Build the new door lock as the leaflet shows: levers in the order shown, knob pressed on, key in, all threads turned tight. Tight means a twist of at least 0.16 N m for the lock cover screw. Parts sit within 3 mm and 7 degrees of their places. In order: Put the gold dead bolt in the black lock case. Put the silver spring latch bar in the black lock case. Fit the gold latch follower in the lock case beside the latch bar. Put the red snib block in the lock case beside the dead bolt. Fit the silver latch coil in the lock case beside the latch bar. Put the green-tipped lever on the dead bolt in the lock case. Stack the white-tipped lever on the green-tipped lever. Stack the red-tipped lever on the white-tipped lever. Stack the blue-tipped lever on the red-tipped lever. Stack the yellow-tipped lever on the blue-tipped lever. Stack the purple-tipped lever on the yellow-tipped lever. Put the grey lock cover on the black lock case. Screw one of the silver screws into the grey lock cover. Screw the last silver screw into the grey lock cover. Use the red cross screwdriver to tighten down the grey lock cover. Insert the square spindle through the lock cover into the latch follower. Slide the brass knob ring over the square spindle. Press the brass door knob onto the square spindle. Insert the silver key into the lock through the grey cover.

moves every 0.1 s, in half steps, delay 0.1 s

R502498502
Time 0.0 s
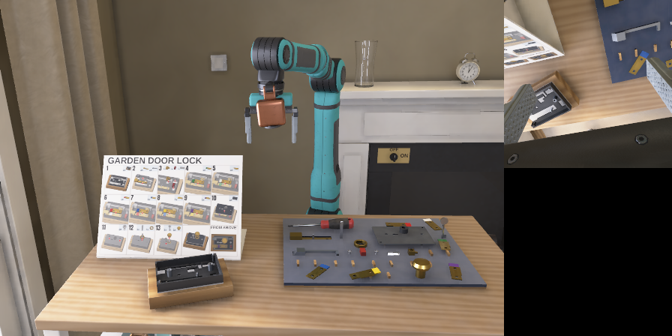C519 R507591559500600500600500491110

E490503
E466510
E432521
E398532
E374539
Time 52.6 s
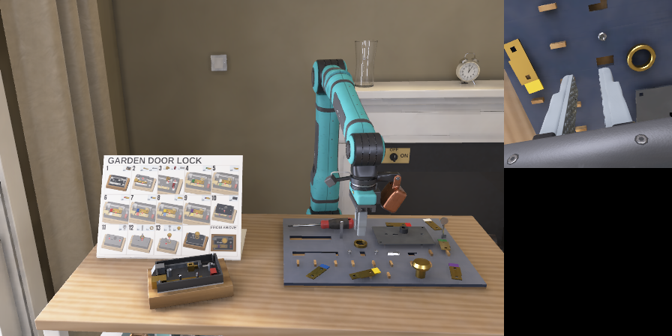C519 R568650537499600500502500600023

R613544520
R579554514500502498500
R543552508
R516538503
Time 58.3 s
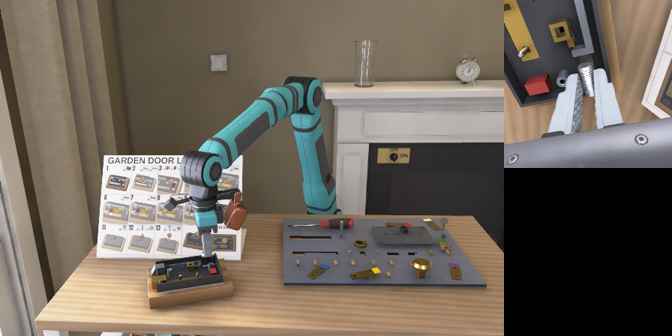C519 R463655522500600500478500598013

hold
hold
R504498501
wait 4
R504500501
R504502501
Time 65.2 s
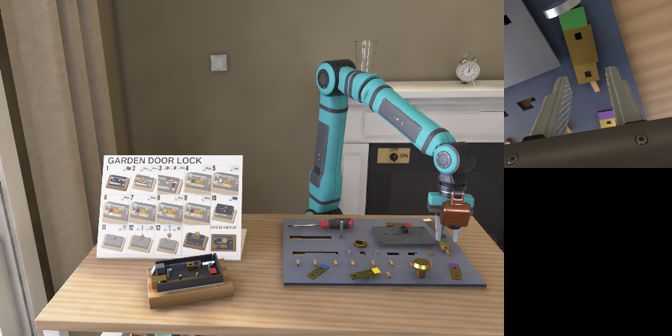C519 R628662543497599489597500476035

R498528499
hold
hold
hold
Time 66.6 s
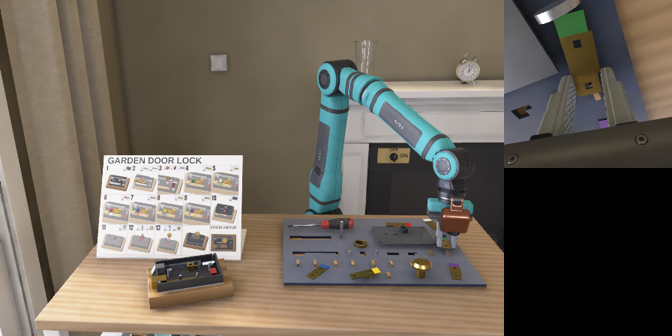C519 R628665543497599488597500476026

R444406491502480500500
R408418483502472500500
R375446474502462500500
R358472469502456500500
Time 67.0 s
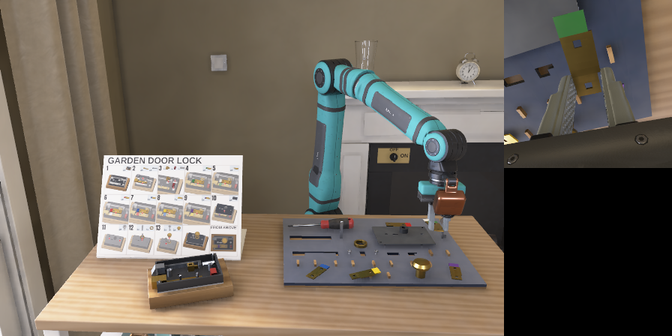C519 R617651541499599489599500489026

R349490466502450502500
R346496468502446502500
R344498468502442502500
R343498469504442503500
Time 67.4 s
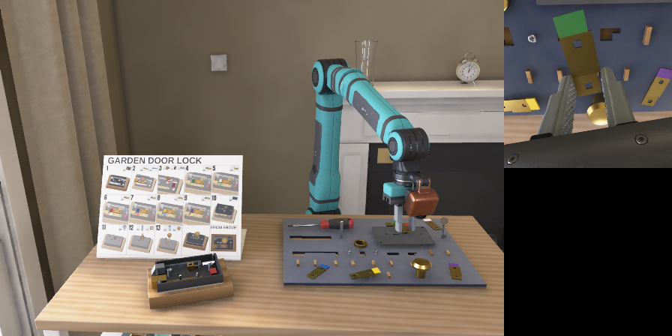C519 R595649535502600491599500515026

R343498468503442503500
R344498469503442503500
R344500467503442503500
R343498467503442504500
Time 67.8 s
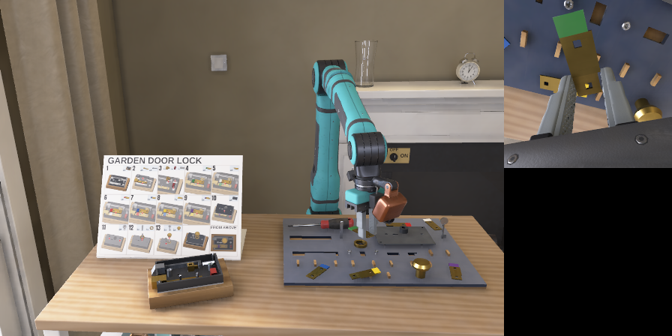C519 R565649529504600494586499552026

R342498467502442504500
R343498467502442504500
R344500467502442504500
R343500468501442504500
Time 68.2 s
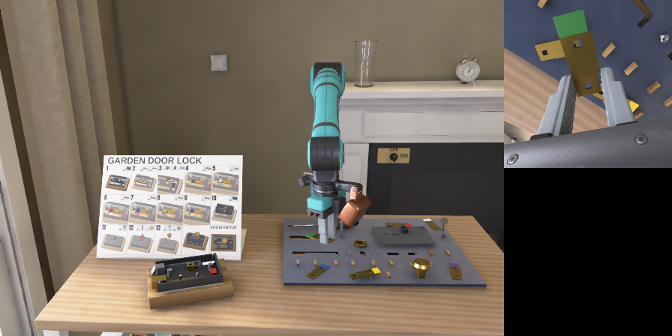C519 R538649523505600497563500578026

R343500466501442504500
R344498467500442504500
R343500467501440506500
R343500467502442506500
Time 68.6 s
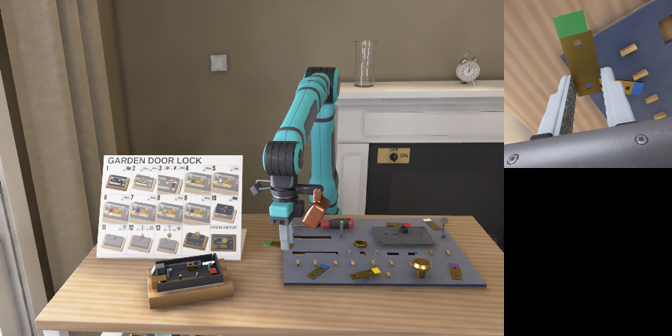C519 R511649517504600498532500595026

R344500466502444506500
R345500467501448504500
R345502465498452504500
R347508467500456504500
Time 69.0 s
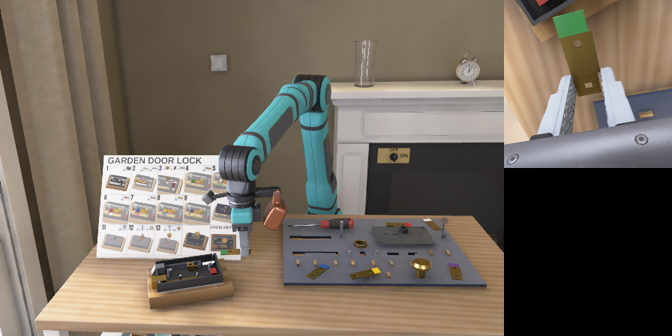C519 R484649511502600500500500600026

R359516468500466504500
R376526473500476504500
R416532481499486504500
R453534489
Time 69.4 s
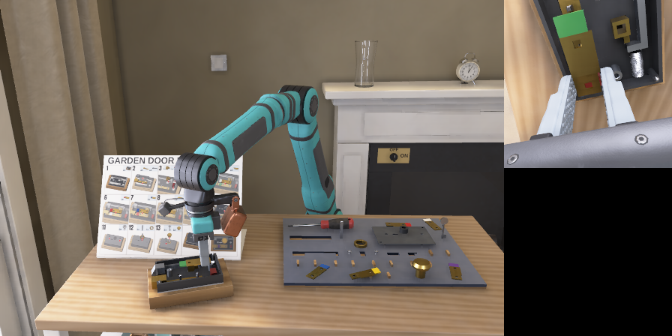C519 R462651507501600500481500598026

R485524495
hold
hold
hold
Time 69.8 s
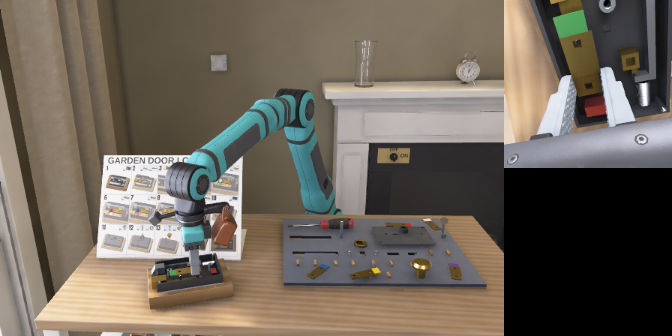C519 R456656505500600500478500598026

hold
hold
R504496501
R506496501
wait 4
R502498502
R500502502500500498500
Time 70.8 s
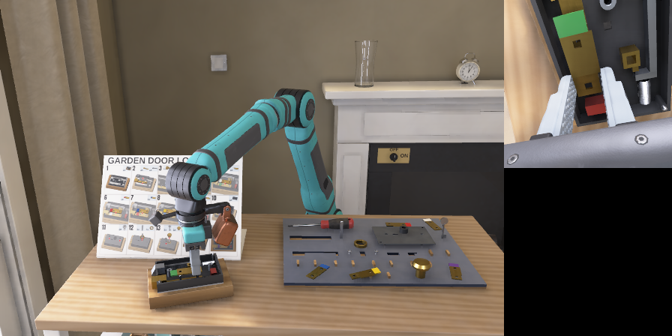C519 R457656505500600500478500598026

R500506502
R500508502
R502508502
R503506503
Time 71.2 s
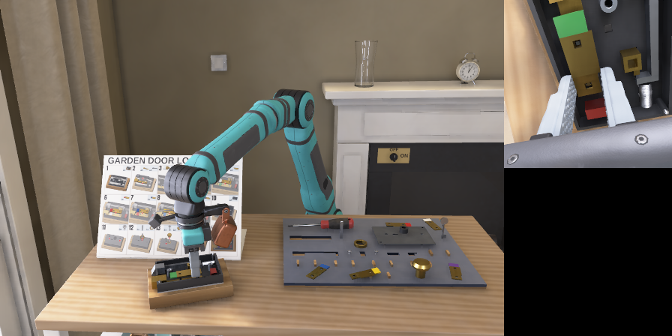C519 R456658505501600500478500598026

R502508500
R502508500
R502510500
R502508502
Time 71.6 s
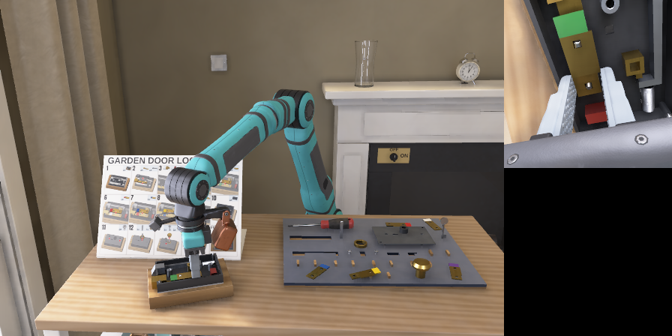C519 R456660505501600500478500598026

R502508502
R502508502
R502506502
R503504503
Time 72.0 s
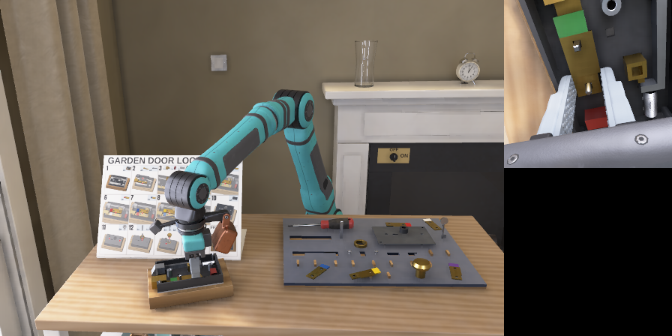C519 R456662505501600500478500598026

hold
hold
R502500502500500500510
R502500502500500500503
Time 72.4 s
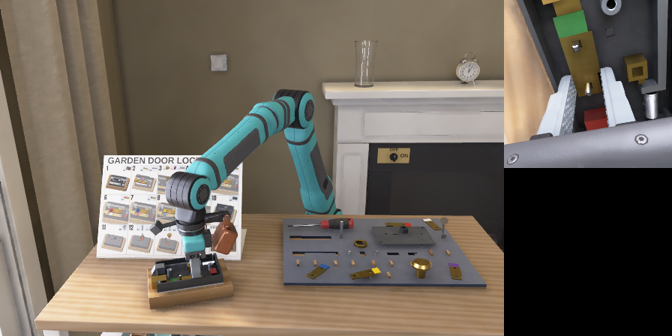C519 R456662505501600500478500598027

R502496500
R502478498
R502452500
R503416503500498500500
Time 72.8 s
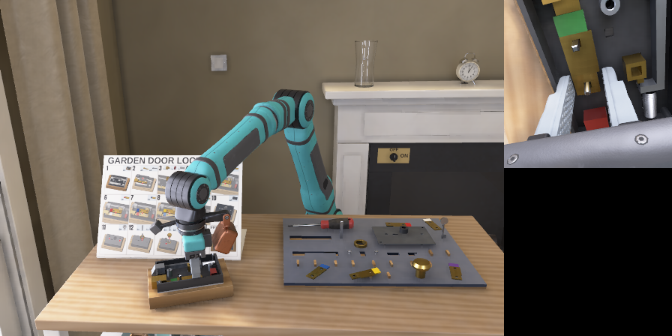C519 R456661505501600500478500598029

R511398507500494500500
R537412519500492500500
R571442531500490500500
R608472548500484500500
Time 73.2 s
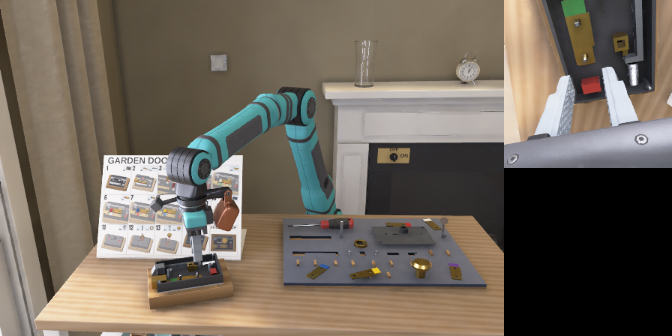C519 R459646507501600500475500597029

R632484558500478500500
R644494565500472500500
R647496566500470500503
R646498566500466500500
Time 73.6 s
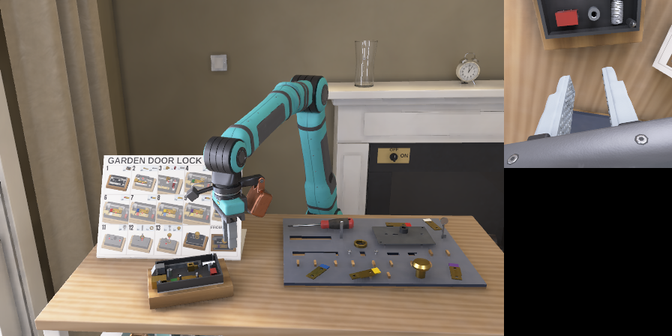C519 R481644516500600500462500593031

R646496565500464500500
R646498565501464498500
R647496565501464498500
R649498564501464498500
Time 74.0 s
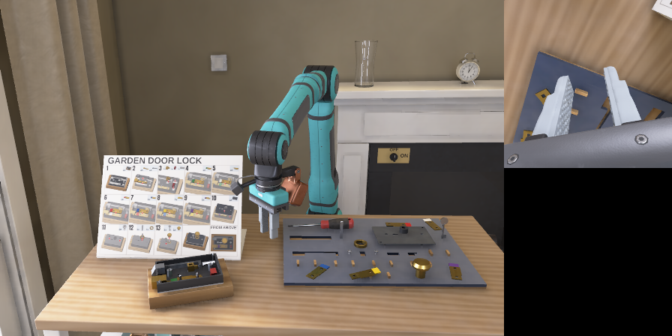C519 R503644526500600500446500584032

R648496564500462500500
R648498565498462499500
R646498565500462497500
R647498566500464497500
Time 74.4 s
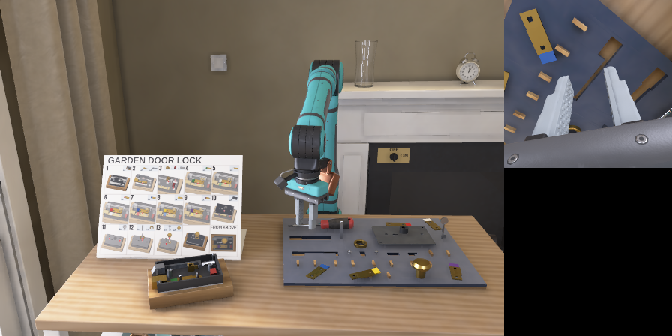C519 R532644538499600500427500568032

R646498566502464499500
R646496566500464500500
R647496565500462500500
R646496564501462497500
